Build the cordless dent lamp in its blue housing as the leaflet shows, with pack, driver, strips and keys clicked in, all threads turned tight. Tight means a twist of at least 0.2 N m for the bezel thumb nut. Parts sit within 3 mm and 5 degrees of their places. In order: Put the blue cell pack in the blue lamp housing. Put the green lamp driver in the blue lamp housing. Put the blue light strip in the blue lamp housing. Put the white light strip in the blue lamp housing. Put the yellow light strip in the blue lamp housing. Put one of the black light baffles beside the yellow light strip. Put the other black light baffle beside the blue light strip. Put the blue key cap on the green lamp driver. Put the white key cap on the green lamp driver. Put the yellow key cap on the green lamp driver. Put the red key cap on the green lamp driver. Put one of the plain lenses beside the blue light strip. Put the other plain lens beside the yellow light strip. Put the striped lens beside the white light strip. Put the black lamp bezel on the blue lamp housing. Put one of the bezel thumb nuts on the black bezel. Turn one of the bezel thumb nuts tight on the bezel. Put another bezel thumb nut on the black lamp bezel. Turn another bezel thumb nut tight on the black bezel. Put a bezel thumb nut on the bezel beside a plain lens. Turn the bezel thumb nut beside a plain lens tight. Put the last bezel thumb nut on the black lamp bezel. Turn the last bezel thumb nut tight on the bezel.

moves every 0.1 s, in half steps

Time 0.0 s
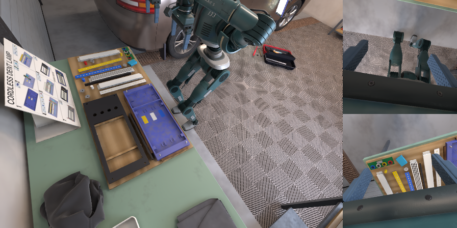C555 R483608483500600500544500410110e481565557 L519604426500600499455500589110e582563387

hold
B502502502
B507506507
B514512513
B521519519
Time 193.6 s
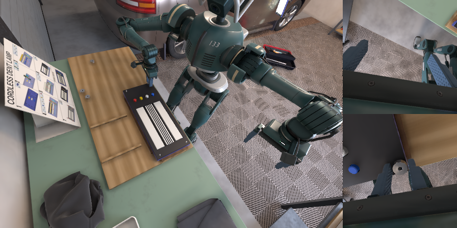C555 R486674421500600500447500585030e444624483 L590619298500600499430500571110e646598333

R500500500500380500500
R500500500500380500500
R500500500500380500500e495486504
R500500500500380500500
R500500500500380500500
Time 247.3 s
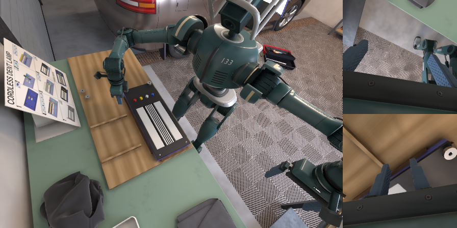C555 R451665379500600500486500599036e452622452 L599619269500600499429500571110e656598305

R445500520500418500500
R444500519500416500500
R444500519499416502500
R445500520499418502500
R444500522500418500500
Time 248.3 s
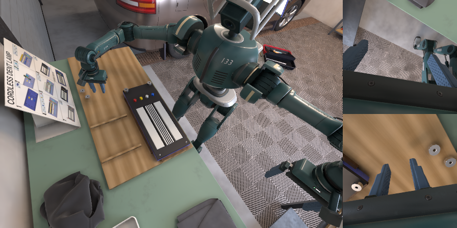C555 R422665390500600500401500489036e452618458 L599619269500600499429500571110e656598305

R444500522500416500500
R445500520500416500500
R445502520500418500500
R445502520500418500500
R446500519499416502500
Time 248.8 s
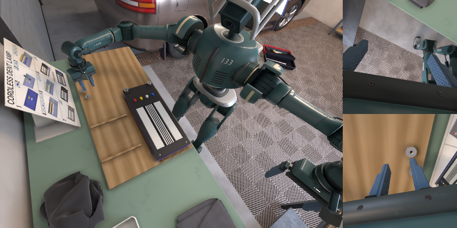C555 R406665396501600500436501423036e451616455 L599619269500600499429500571110e656598305

R445500518499416502500
R446502519500420500500
R457516516500436500500
R469528512499454502500
R484536507499474502500
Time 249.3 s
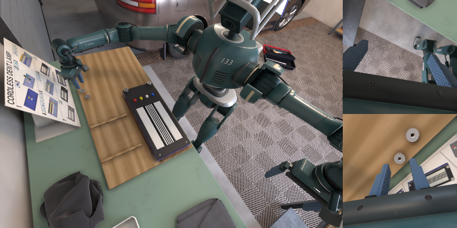C555 R394669400500600500495500400036e451615449 L599619269500600499429500571110e656598305

R493536503502490501500
R498524499
R500510500
R500502500
hold
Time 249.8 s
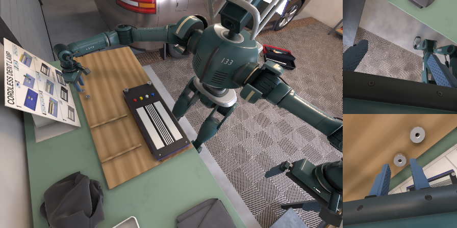C555 R393674401500600501499501400036e451617448 L599619269500600499429500571110e656598305

hold
R500512500
R500524500497500501500
R500532500
R500528500
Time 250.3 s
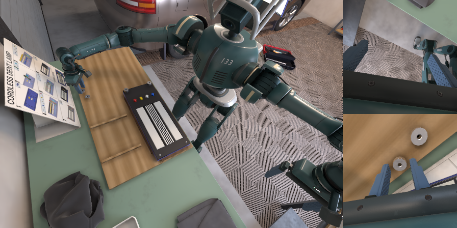C555 R393679401500600500499500400036e451619449 L599619269500600499429500571110e656598305

R501520498
R500512500
hold
hold
R500500500500500500464
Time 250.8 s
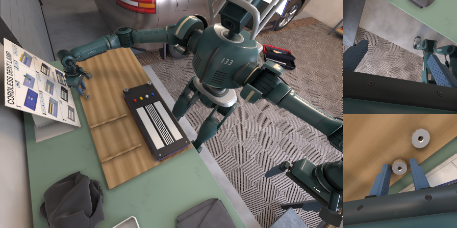C555 R393681401500600499499499400036e452620448 L599619269500600499429500571110e656598305

hold
hold
hold
hold
hold
R500482500
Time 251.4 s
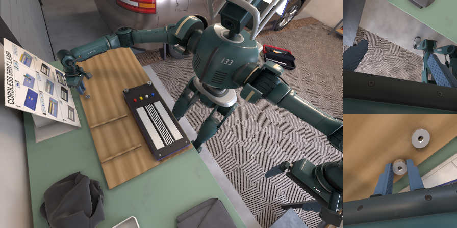C555 R393681401500600500499500400025e452620448 L599619269500600499429500571110e656598305

R500464500
R500448500
R500438500
R503430499500498500500
R509432496500496500500
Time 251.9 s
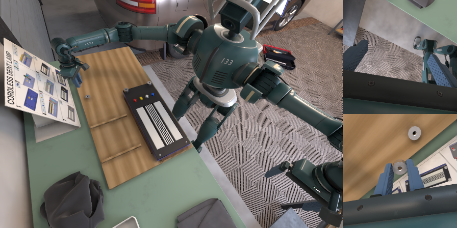C555 R394665400499600499500499400025e451615450 L599619269500600499429500571110e656598305

R529444487500488500500
R551460475500480500500
R573478465501470498500
R586494459501464498500
R593502456501462498500
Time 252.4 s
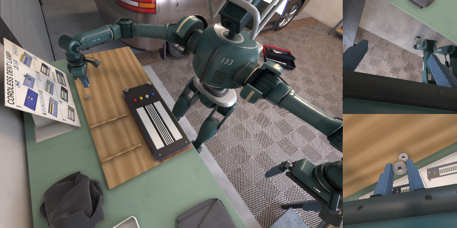C555 R409658393499600500521500402025e451613455 L599619269500600499429500571110e656598305

R596502455501462498500
R594500454500462500500
R594500454500462500500
R596502455501462498500
R596502455501462498500
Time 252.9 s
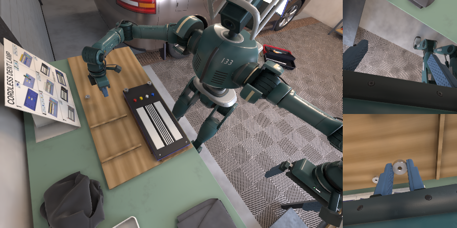C555 R434658381499600500554501416025e451615453 L599619269500600499429500571110e656598305

R594500454499462497500e499498471
R594500454499462497500
R594500454500462500500
R594500454500462500500
R594500454500462500500
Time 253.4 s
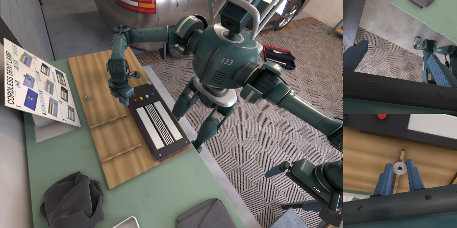C555 R462658367500600500582500443025e451615442 L599619269500600499429500571110e656598305

R593500456501462498500
R593500456501462498500
R593498456500462500500
R596500455498462499500
R596500455498462499500
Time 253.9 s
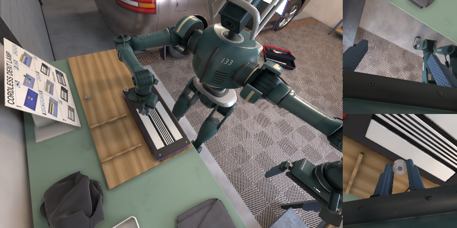C555 R485658356500600500596500472025e455616423 L599619269500600499429500571110e656598305

R594500454500462500500e530484425
R594500454500462500500e534474425
R593500456500462500500e541482426
R593500456498462499500
R594500454499462497500
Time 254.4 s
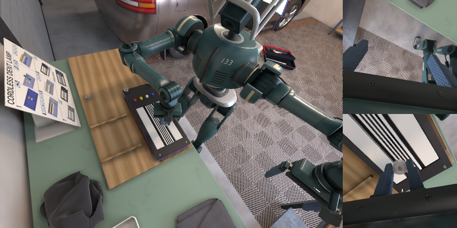C555 R512658342500600500599500512025e465612403 L599619269500600499429500571110e656598305

R594500454500462500500
R596500455500462500500
R592502458498464499500
R577512463498468499500
R557526472500476500500
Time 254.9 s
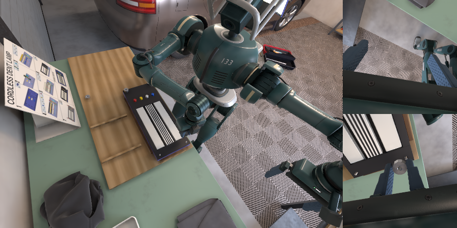C555 R536660331500600500590500543025e482611385 L600619269500600499429500571110e656598305

R533534485500486500500
R513534494
R503524499
R500510500
hold
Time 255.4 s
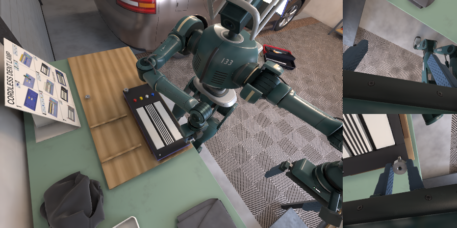C555 R538666329500600500589500546025e486614383 L599619269500600499429500571110e656598305

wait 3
R500508500498500499500
R500514500
R500520500
R500524500
R500522500
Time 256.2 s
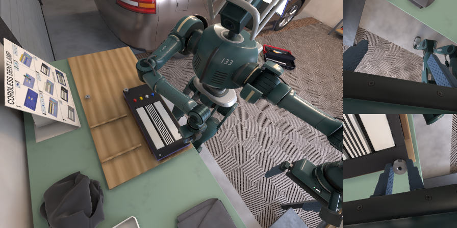C555 R538669329501600500589500546025e486616383 L599619269500600499429500571110e656598305

R498518499
R498510499
R500506500
R500506500
R500508500500508500500
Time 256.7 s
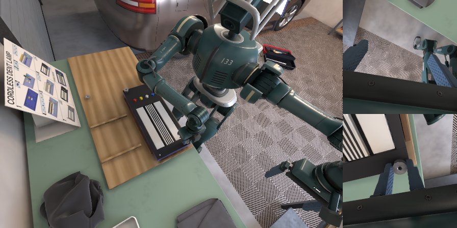C555 R538673329501600500589500546025e486618383 L599619269500600499429500571110e656598305

R500506500500548500500
R500504500500592500500
R500506500500614500500e503520502
R500506500500618500500
R500506500500618500500
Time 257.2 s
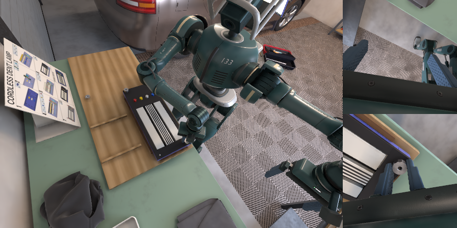C555 R538673329500600500596499471025e486621384 L599619269500600499429500571110e656598305

R500506500500620500500
R500506500500620500500e501522506
R500506500500618500500
R500506500500618500500
R500506500500618500500
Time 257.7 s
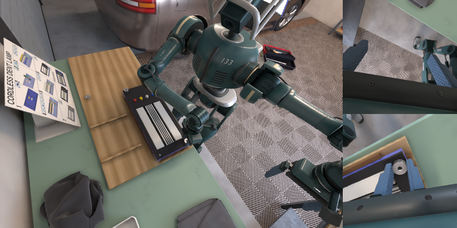C555 R538673329500600500519499402025e487625384 L600619269500600499429500571110e656598305

R502506501500620500500e506528506
R502506501500620500500
R502506501500618500500e499502502
R502506501498618499500
R502506501500620500500
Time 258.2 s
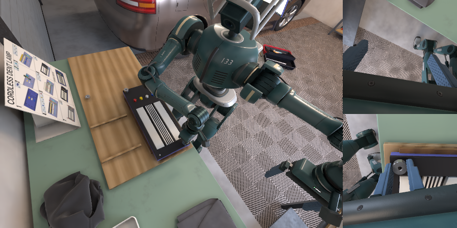C555 R538673329500600499428500430025e488628385 L599619269500600499429500571110e656598305

R502506501500620500500e500500500
R502506501500618500500
R502506501501618498500
R502506501501618498500e500500500
R502506501500620500500
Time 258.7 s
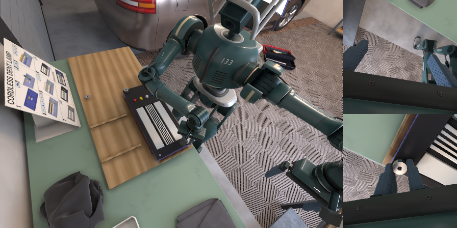C555 R538673329500600499409501542025e488628385 L599619269500600499429500571110e656598305

R502506501500620500500e500500500
R502506501501618498500e501500498
R502506501501618498500
R502506501500618500500
R503506499500618500500
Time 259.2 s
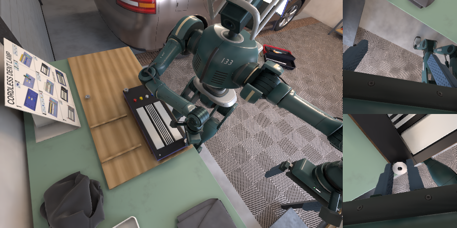C555 R538673329500600499495501600025e489629385 L600619269500600499429500571110e656598305

R503506499501610498500
R502506501499570497500
hold
R502506501500506500500
hold
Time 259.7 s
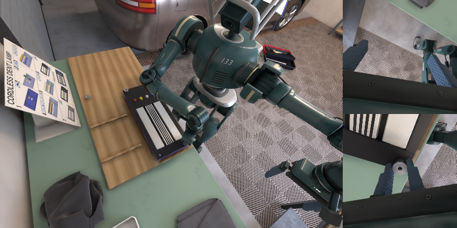C555 R538673329501600499547501588025e490632385 L599619269500600499429500571110e656598305

hold
R502502501500452500510
R502500501500402500506
R500498500500382500500
R500498500500384500500
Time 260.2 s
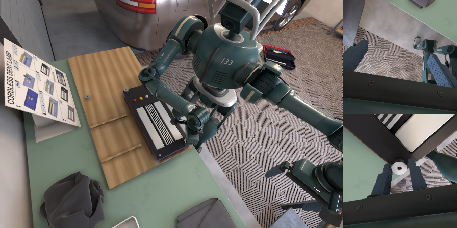C555 R539673329501600499492501600031e488629385 L600619269500600499429500571110e656598305

R500500500500384500500
R500500500500382500500
R500500500500382500500
R498500499500384500500
R500500500500384500500
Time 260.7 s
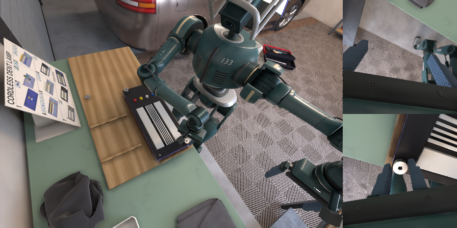C555 R539673329501600500408501539031e487623384 L599619269500600499429500571110e656598305

R498498499498382499500
R500500500500382500500
R500500500499384502500e497492501
R502500501500384500500
R500500500500382500500
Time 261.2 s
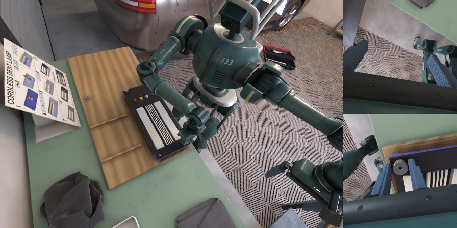C555 R539673329500600499423500436031e486619384 L599619269500600499429500571110e656598305

R498500499500384500500
R500500500500384500500
R500500500500384500500
R500500500500382500500
R500500500500382500500
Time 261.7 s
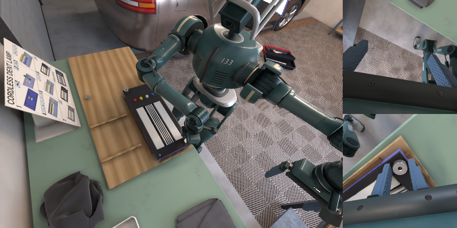C555 R538673329500600499510499400031e486616383 L599619269500600499429500571110e656598305

R500500500500382500500
R500500500500382500500
R500500500500382500500
R500500500500384500500
R500500500499384502500
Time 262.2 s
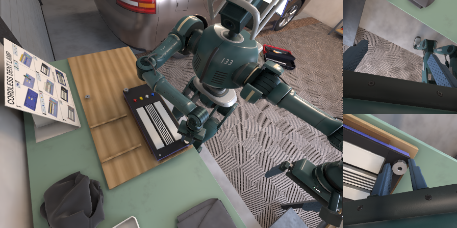C555 R538673329501600499596499473031e485613383 L599619269500600499429500571110e656598305

R500500500499382502500
R500500500500398500490
R500500500500480500500
R500500500500568500500e499510502
R500500500500610500500
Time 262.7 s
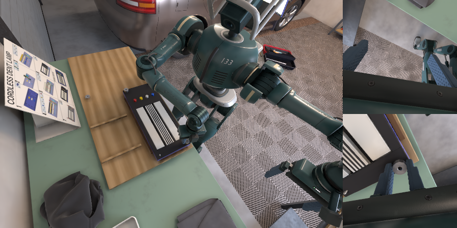C555 R538673329501600499599500512025e485613383 L599619269500600499429500571110e656598305

R500500500500618500500
R500500500501620498500
R500500500501620498500
R500500500500618500500
R500500500500618500500e502514501
